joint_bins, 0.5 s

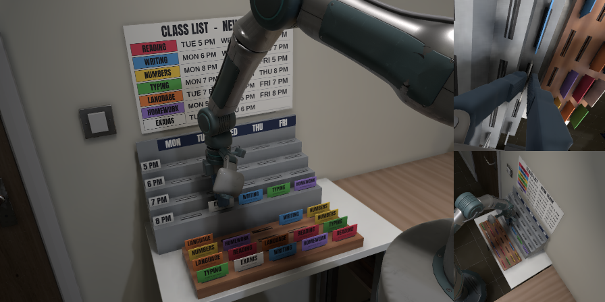R joints -5 61 81 -2 35 -73, 678 55 84, 5 -2 -100, -99 17 -5, 7. Torso joints 383. Camera -74 431 591, 81 -43 -39, -49 -87 -7

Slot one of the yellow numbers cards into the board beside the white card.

118 112 147 128 128 138 25 128
